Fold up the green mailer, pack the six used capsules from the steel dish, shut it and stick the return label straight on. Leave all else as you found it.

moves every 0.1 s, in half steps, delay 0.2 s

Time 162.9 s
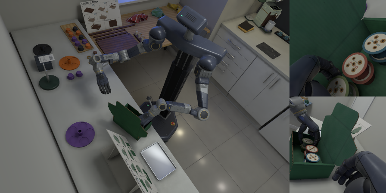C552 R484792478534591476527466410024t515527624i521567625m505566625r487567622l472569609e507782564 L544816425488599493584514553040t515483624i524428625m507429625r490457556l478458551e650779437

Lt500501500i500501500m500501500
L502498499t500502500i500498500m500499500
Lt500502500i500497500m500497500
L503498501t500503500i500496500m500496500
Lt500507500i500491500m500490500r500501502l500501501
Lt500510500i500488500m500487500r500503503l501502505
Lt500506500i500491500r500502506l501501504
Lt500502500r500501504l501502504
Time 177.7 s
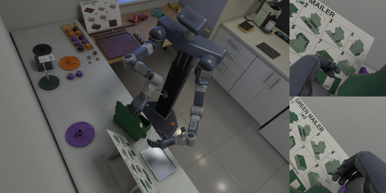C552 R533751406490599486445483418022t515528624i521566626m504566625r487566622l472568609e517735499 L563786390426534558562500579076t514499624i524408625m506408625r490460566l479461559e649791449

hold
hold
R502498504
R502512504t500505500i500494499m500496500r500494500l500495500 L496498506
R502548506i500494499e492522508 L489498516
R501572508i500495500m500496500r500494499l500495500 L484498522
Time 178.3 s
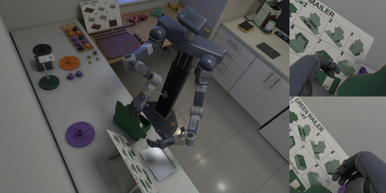C552 R533751406490599486445483418022t515528624i521565626m504566625r487566622l472568609e516735500 L562786390426534558562500579076t514499624i524408625m506408625r490460566l479461559e649791449

R501564506t500504500i500497500m500496500r500494499l500495500 L478498525
R500544504i500496500m500496500r500494500l500495500 L474498524
R502524504t500504500i500496500m500496500l500495500 L475498524
R502510504t500504500i500496500m500496500r500495500l500495500 L480498519
R501504502t500504500i500496500m500496500l500495500 L488498514
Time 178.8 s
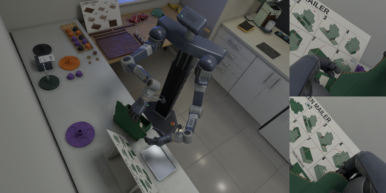C552 R533766407490599486445483418008t515535624i521557625m504559625r487555622l472559609e515743502 L557786395426534558562500579076t514499624i524408625m506408625r490460566l479461559e647793452

R499500503t500504500i500495500m500495500l500496500
Rt500499500i500501500m500495500 L500498504
Rt500505499i500497499m500500499r500498500l500497500 L502498504
R499502503t502521491i499489495m500497497 L503498507
R500504504t504534482i498481491m501494496 L508498514500498500500
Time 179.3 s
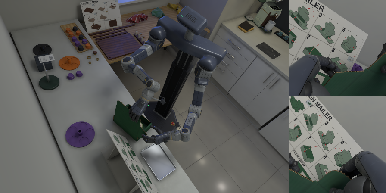C552 R534767407490599486445483418001t515538625i521555626m504552625r487551622l472553609e515743502 L555786397426534558562500579076t514499624i524408625m506408625r490460566l479461559e647794452

Rt505538478i498478489m501491496r502493497 L515498520500496500500
R502502504t505536479i497477488m501491495r502492496l501498499 L518500527500494500500
R501502502 L518500536500490500500
Rl501498499 L515500544500488500500e515524550
Rm500491496 L508500549500488500500
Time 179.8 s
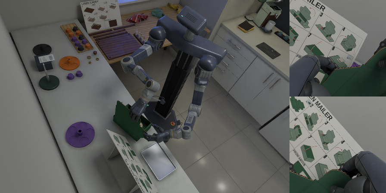C552 R534768407490599486445483418000t516542623i521554625m504553624r488551622l472551609e515744502 L558786402424534555558500581077t514499624i524407625m506407625r490460566l479461559e649798460

L501500552500488500500i500504501m500502500
L493500553500488500500i500505501m500503500
L483498551500488500500i500506501
L475498548500488500500i500508501m500501500
L467500545500490500500
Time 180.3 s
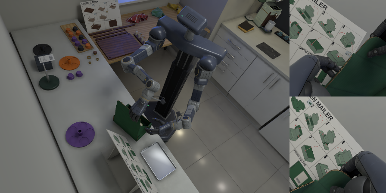C552 R534768407490599486446483418000t516542623i520554625m503552624r488550622l472551609e515744502 L558786414417534544547500588078t514499624i524404625m506408625r490460566l479461559e650804476

L460500539500490500500i500508501m500499500
L456500530500490500500
L452500521500492500500
L451498512499492498500
L455498506499490498500i500499500
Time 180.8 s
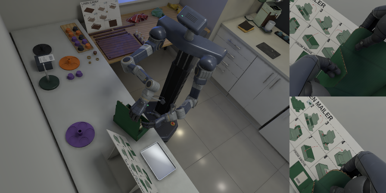C552 R534768407490599486446483418000t516542623i520554625m503552624r488550622l472551609e515744502 L549786422412534534537500593074t514499624i523412626m506408625r490460566l479461559e648806482

L463500501500492500500
Rt504535480m501492496 L470500496500492500500i500497499
R501502502 L477498492500494500500i500497499
L486498497498496501500i500496499
L493498499i500498500
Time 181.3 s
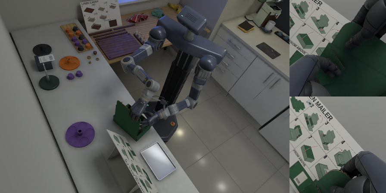C552 R533768407490598486446483418000t516542623i520554625m504552624r488550622l472550609e515744502 L538786422410535527529499596074t514499624i523411625m506409625r490460566l479461559e646805478

Li501497500
L503498503i501496500
L517500508500506500500i501495500m501498500
L534500509500510500500
L548500505500512500500
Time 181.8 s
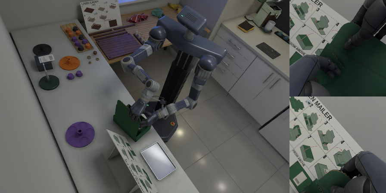C552 R533768407490598486445483418000t516542623i520554625m504552624r488550622l472550609e515744502 L537786422410534526528500596075t514499624i524410625m506408625r490460566l479461559e646805479

L556498500500514500500
L556498489500516500500i500498500m499500500
L555500476500514500500
L551500461500514500500
L546498450500514500500i500502500
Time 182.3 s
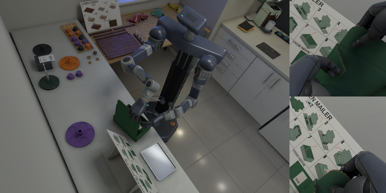C552 R533768407490598486445483418000t516542623i520554625m504552624r488550622l472550609e515744502 L551786421414534537539500592077t514499624i524406625m506407625r490460566l479461559e649806482

L539498444500510500500e514484442
L531498450500506500500
L515498474
L502498495
L499498503500500500500
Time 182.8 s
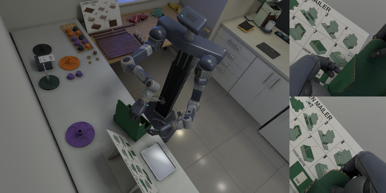C552 R533768407490598486445483418000t516542623i520554625m504552624r488550621l473549609e515744502 L562786408417534545548500588076t514499624i524408625m506407625r490460566l479461559e651803471

hold
hold
hold
Rt503534480m501493496
L501502502
hold
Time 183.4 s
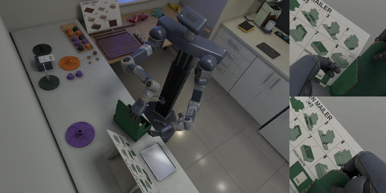C552 R533768407490598486445483418000t515542623i520554625m504552624r488550621l473549609e515744502 L562786408417534545548500588076t514499624i524408625m506407625r490460566l479461559e651803470

hold
R501500502500506500500t502530484i499480490m501494497r501494497 L504500498490512498500t501499500i500501500m500501500
R499496503500510500500t500513495i500491497m500498499r500498499 L507502497481526495500t501495500i500502500m500502500
R500494500500508500500t500499500i499501500m500501500r500501500 L510504493478530494500t500499500i500501500m501500500
R501490502498504501500t500499500i499502500m500502500r500502500l499502500 L510504493478530494500m500501500
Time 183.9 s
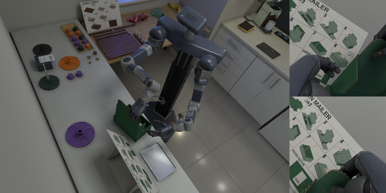C552 R533768407490599486442483420000t516541624i522554625m504552624r488550622l473550609e515743502 L562787408423539550556505583074t515497624i524409625m506408625r490460566l479461559e652801466

R502480506492508506500t500498500i499503500m500503500r500503500l500503500 L511502495478530494500
R503468507485514511500t500497500i500504500m500504500r500504500l499505500 L510502498478530494500
R506464508482516514500t500493500i500506500m500506501r500510500l500511500 L510502498478530494500
R505466507485514515500m500506501l500511500 L510502498478530494500
R502480504491508510500r500507500l500509500e506488493 L508504499478528494500
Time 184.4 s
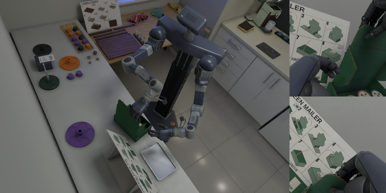C552 R533762407481596478436471428008t515536624i520560625m504558624r487556622l472556609e516742500 L566789406441554560578517561073t515497624i524409625m506409625r490460566l479461559e652794454

R500492504497504503500i501501500l500504500e501488497 L507504497478528494500
Rm500501500r500501500e500498500 L507504497477530492500
L506504499478530494500
L507506501477528497500
L507508501476528500500
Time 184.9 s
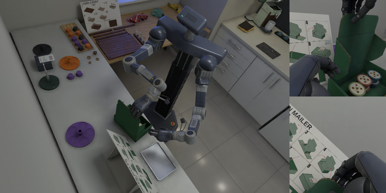C552 R533759407476594476435466432016t516532624i521562625m504562625r487563622l472565609e517740500 L569791405462570560592522533073t515497624i524409625m506409625r490460566l479461559e651786443

L504512505476528504500
L501516508475526508500
L498520510477524512500
L494524511477524517500
L493528514477522518500
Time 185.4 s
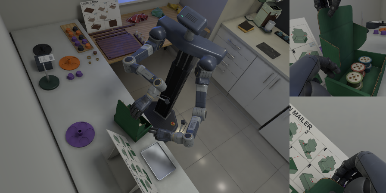C552 R534759407476594476435466432016t516532624i521562625m504562625r487563622l472565609e517740500 L570795405472581551595531502073t515497624i524409625m506409625r490460566l479461559e649783440

L495530513478520520500
L493530514477520523500
L491530515478520525500
L491530515480520524500e495504504
L493530514479518522500
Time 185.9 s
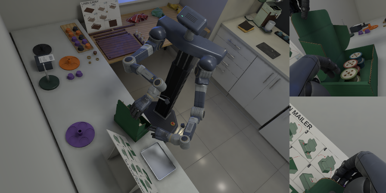C552 R534759407476594476435466432016t516532624i521562625m504562625r487563622l472565609e517740500 L568804408464585539584547475073t515497624i524409625m506409625r490460566l479461559e646786442

L492530512479518522500
L493528514481518521500
L496516511487512514500
hold
hold
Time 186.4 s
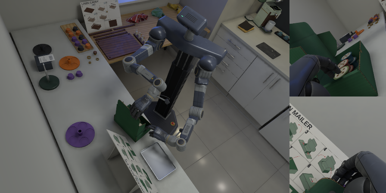C552 R533759407476594476435466432016t516532624i521562625m504562625r487563622l472565609e517740500 L566812410453583531569556454073t515497624i524409625m506409625r490460566l479461559e645787444

L501498502
hold
R499500503
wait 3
R499498503500502500500t499504500i500495500m500495500r500495500l500496500 L499508498500504500500
R498498501500506500500 L499516494500506500500
R497500499i500494500m500495500r500494500l501496500 L498516496
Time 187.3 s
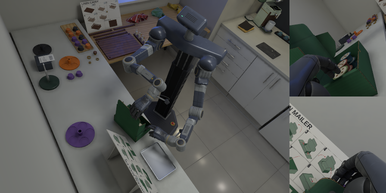C552 R533759407476594476435466432015t516532624i521562626m504562625r487563622l472565609e517740499 L566812410454583531568556453073t515497624i524409625m506409625r490460566l479461559e644786443

Rt500503500i500494500m500495500r500494500l501496500 L500512500
R500498504t500503501i500494500m500495500r500494500l500496500 L499512503499500498500
Rt500503501i500495500m500495500r500495500l500496500 L498514505
Rm500496500r500499499l500496500 Li500503500m500504501
R499500503496500502500t502515494i499491496m500497498r501497498l500492500
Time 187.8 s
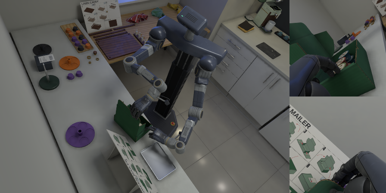C552 R533759407476594476433466434002t515537625i521553626m504554625r487554622l472558609e518740499 L566815408453582533567557452076t515497624i524407625m506406624r490460566l479461559e643785441

R507504510488500512500t504530485i498484492m501494496r501495498 Li499504501m500506502
R515506520481500521500t506540476i498479488m501491493r501495498l501495500 L498510505
R519508524475502524500t506538477m501491494r501495498l502498499e494514507 Li499505501m500507502
R518512523474502524500t506538478i499478489m500489495r501494497l502497499e496514506 Lm500508501
R516514521471500523500l501497499e498518505
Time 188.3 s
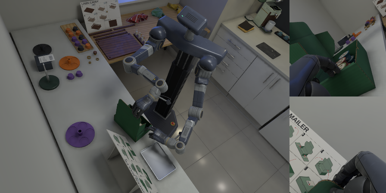C552 R536759409465588467438452438000t515539624i520551625m505552625r488553622l472552610e517742500 L566815408453582533566558452076t515498624i524407625m506406625r490460566l479461559e643784441

R516518521471500523500m500489494l501497499 Li500505500m500509500
R515524520474502524500
R513528516473502523500 Lm500509500
R511532515473500523500
R508536514473500523500 Lm500509500
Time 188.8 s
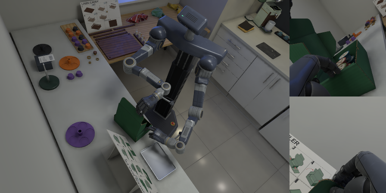C552 R540761414445566448454425453000t515540623i521551626m503552625r488554622l472553610e518747501 L566814408453582533566558452075t515498624i524409625m506407625r490460566l479461559e642784441

R507540510475500522500e517524495 Lm500510500
R504540509475500522500e519522494
R504538509473500523500e523524492 Lm500510501
R504536509473500523500e525530493
R502534506474498524500 Lm500511501
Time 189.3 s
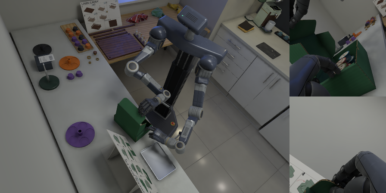C552 R543767417433536435475407474000t515540623i521551626m504552625r488552621l473550609e523753499 L566814408453582533566558452074t515498624i524409625m506407625r490460566l479461559e642784441

R500534504474498524500e527544502
R499534503474498524500t505537479i498477488r500496498e529554507
R499534503475500522500e532552508 Li499503500m499512500
R498522501486500513500e522532506
R496510502495498504500
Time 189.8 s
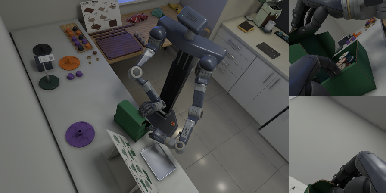C552 R544774418428502430499400498000t515540624i521551625m504552625r487552621l473549608e530764499 L566814408453582533566558452074t515498624i524410625m507407626r490460566l479461559e642784441

Li500502500m499512499
Li500501500
R498502501503500497500t503529486i499483492m501492496r501498499l499500500 Lm500512499
R502494506512500486500t501511497i500494498m500497499r500499500l499500500e484502509
R507482510520500476500t500499500i500501500m500501500r500501500l500501500e470502517 Li500501501m500513500
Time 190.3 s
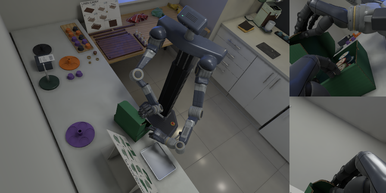C552 R544776418429496430503400502000t515539624i520551625m504552624r487552621l473549608e531765500 L566814408453582533566558452073t515498624i523410625m506408625r490460566l479461559e642784441

R503472507526500474500t500499500i500502500m500502500r500502500l500502500 Li500500501
R496466502526500474500t500498499i500503500m500503500r500504500l500503500
R496464500525500472500t500497500i500504500m500504500r500504500l500505500 Li501500500
R496464500526500474500t500489500i500513499m500514500r500509500l500519501
R499464503524500474500t500481500i500522499m500517500r500520500l500524500
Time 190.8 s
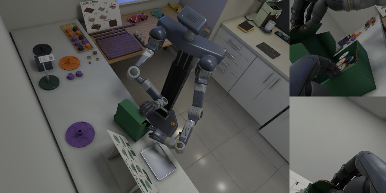C552 R545770419431525432482403482003t515537624i521555626m503555625r487555621l472552608e523763503 L566814408453582533566558452074t515498624i523410626m506408625r490460566l479461559e642784441

R503464507524500474500t500478500i500521500m501518500r499524500l500522501 Lm499514500
R512468512524500474500t500485500i500515500m501515500r500517500l500516500
R513472514524500474500e502482490 Lm499514499
R508476509526500474500
R499478503525500476500 Lm499515499
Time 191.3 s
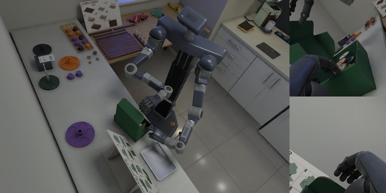C552 R547763421441557442459418460052t515513624i521580625m504579625r487581621l472583610e521758502 L566814408453582533566558452074t515498624i524410626m506408625r490460566l479461559e642784441

R491482493524500474500
R483484486524500474500 Li500499499
R478484484524500474500
R478484484524500474500e502472488
R479486481524500474500e499462487
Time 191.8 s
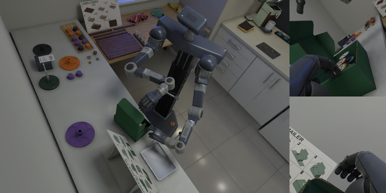C552 R546758420459581459442442443055t515511624i521582625m504582625r487582621l472584609e522755500 L566814408453582533566558452074t515498624i524410625m506408625r490460566l479461559e642784441

R479490481524500474500e500466489
R476500480524500474500
R473508479525500476500
R473512477525500476500 Li500500501
R473512477524500474500
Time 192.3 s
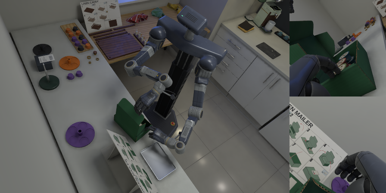C552 R541757415481596481431473433055t515511624i521582625m504582625r487582621l472584609e523747497 L566814408453582533566558452074t515498624i524409625m506408625r490460566l479461559e642784441

R473514477524500474500 Lm500515499
R475512478522500475500
R486508487513500486500
hold
Rt501501500
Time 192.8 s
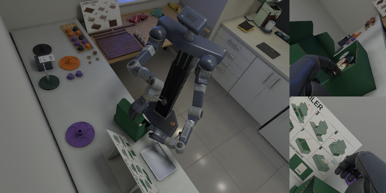C552 R535761409504600503429505430056t515511624i521582625m504582625r487582621l472584609e527741493 L566814408453582533566558452074t515498624i524409626m507408625r490460566l479461559e642784441

hold
Rt500501500 Li499501499
hold
Lm499516500
R498500501
Li500500501
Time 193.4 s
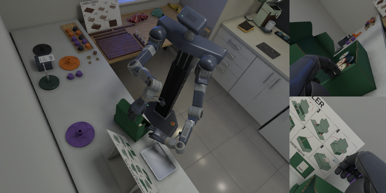C552 R535761409504600504429505430055t515511624i521582625m504582625r487582621l472584609e527741493 L566814408452581533566558452073t515498624i523409625m506409625r490460566l479461559e642784441

hold
R500500500
Li501500500m499516499
R497490497
R491472493
R484474487
R479498481
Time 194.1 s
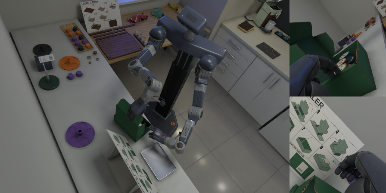C552 R534758408504600504429505430055t515512624i521582625m504582625r487582621l472584609e528739492 L566814408452581533566558452074t515498624i524409625m506409625r490460566l479461559e642784441

R479516483
R490520491
R497518499499500498500
R502512504501500497500
R514512518
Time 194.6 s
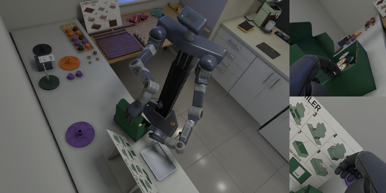C552 R530761404504600504429506430055t515512624i521582625m504582625r487582621l472584609e529739492 L566814408452581533566558452074t515498624i524409625m506409625r490460566l479461559e642784441

R536520539501500497500e481526512
R547530549e480536515 Lm500516498
R547536549504500498500e491544515
R547542547502500499500t500499500e494548516 Li499500500
R547550547497500503500t500498500
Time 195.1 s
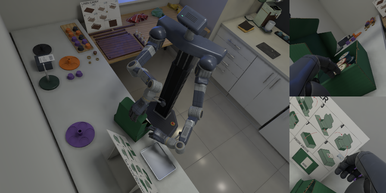C552 R540767414506600505429508430053t515513624i521582625m504582625r487582621l472584609e526747495 L565814408452581533566558452073t515498624i524409625m506409625r490460566l479461559e642784441

R546556546491500510500
R539560540486500517500t500497500 Lm499515499
R529558531481500521500
R522552521477500523500
R513546514476500526500 Li501500500
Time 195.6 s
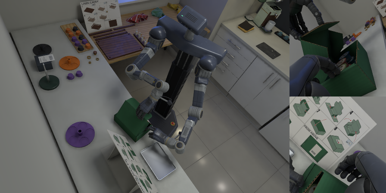C552 R550782424494600494429492430056t515511624i521582625m504582625r487582621l472584609e525762502 L566814408453582533566558452073t515498624i523409625m506409625r490460566l479461559e642784441

R508544508476500526500e496528521
R501538502481500521500t500502500e496520517
R497532497487500514500t500503501e497516512 Lm500515500
R494526496491500510500t501504501
R491522495494500507500t501505501
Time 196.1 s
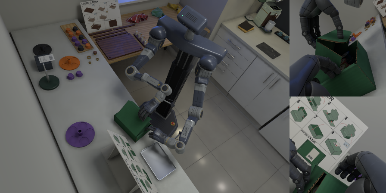C552 R552792426476594475433465434058t514508624i521582625m504582625r487582621l472584609e524770506 L566814408452582533566558452073t515498624i524409625m506409625r490460566l479461559e642784441

R491520495495500504500t501506500 Lm500514500
R492518497495500504500t501506500
R495512498496500506500t501506500
hold
Rt501505500
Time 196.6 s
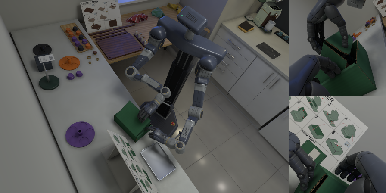C552 R552797425472591471435459435056t515510625i521582625m504582625r487582621l472584609e524772508 L566814408452582533566558452073t515498624i524409625m506409625r490460566l479461559e642784441

hold
Rt502505499
R492510497498502501500
R491524495t502505500
R492532497
R496528500499500503500
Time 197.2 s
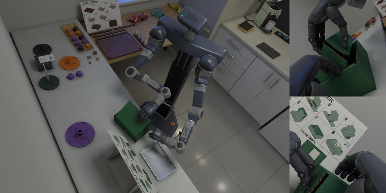C552 R552798425471591470435459436054t515513624i521582625m504582625r487582621l472584609e525773509 L566814408452581533566558452073t515498624i524409625m506409625r490460566l479461559e642784441

R502520504502500499500t501504500
R506512508509500492500t501503500 Lm500513499
R509508511517500484500e500496496
R513510514523502477500e502494495
R513512514526500474500t500505500m500499500r500497500l500497500e505498496
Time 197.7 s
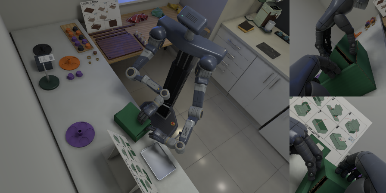C552 R553804427475593474434464434058t516511624i521584625m504586625r487582621l472584609e525775510 L566814408452581533566558452073t515498624i524409625m506410625r490460566l479461559e642784441

R513518514526500474500t499498500m500497500r500501500l501500500e506500498 Lm500512500
R508520509523500477500t499496500m500496500r500501500l500501500
R504518505516500482500t499496500m499495500
R502512504509500490500m499496500 Lm499512500
R499506503m500497500
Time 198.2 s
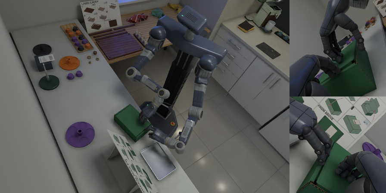C552 R557808431496600496429495430055t515513624i521582625m504583625r487582621l473584609e527775509 L566814408452582533566558452073t515498624i524409625m507410625r490460566l479461559e642784441

hold
Rm500497501 Lm500511500
Ri501500501 Lm500511500
R499486503t500491500i501509500m500507501r500509500l501504500 L500496504t500491500i500508500m500512500
R499452503t500483500i500517500m500517501r500515500l500515496 L500462504t500488500i500512500m500513500
R487428510498500501500t500478498i500522498m500525499r500522500l500516494 L502434506497494493500t500488500i500512500m500512500
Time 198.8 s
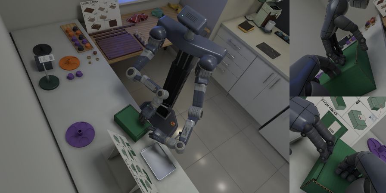C552 R558808431499600498429498430056t515512624i521583626m504582625r487583621l472585610e527775509 L566814408453582533566558452073t515497624i524409625m506410625r490460566l479461559e643784441

R467428529495498504500m500517499l500510495e466480508 L510422509495484489500t500489500i500512500m500512500
R446448547492498508500i500506499l499507496e450494535 L514434513496478485500t500490500i500512500m500512500e535512511
R429472559491496508500e446510561 L516454511495474483500t500491500i500512500m500505500
R420488561489496509500t500499500l500502499e445520580 L515468509495472483500t500491500i500506500m500505500
R418492562490496511500e449522589 L515472509495470483500t500497500i500504500m500503500
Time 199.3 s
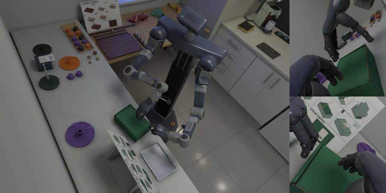C552 R549793438495600494430492429096t515488623i521606624m504606625r487606621l472603603e517772515 L568798409458587525578549460033t515479624i524430626m506432625r490460566l479461559e650787444

R420492563490496511500e457520597 L517474508495472483500t500496500
R420490563490496511500l500501500e464518603 L517474508495472483500t501495499i499504499m500503499
R420490563489496509500e471516610 L517474510494472481500t500498500i499500500m500500499
R418492563489498509500e482514615 L517472508494472481500i500499500m500499500
R418492563490498511500e492510619 L517472508495470483500
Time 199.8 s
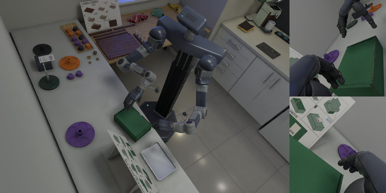C552 R526791454486598483435478428096t515488623i521606624m504607625r487606621l472605602e505778543 L573791410469595509593532482019t515470624i524437625m506437625r490460566l479461559e656790448

R420492563490496511500e502508621 L517474508495470483500
R420490563489496509500e514504623 L512480508496478486500
R418492563489496509500e524498620
R420492563490496511500e532490615
R420492563490498511500e537484606
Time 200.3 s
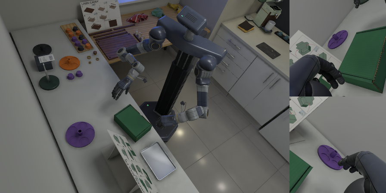C552 R503788470478593472440464428096t515488623i521606624m504607625r487606621l473603603e507779577 L577785411482598499598518504021t515471625i524435625m506435625r490460566l479461559e657789447

R420490563489498509500e538476599
R418490563489496509500e537468591
R437492551491498508500e528472564
R472496525e512488528
hold
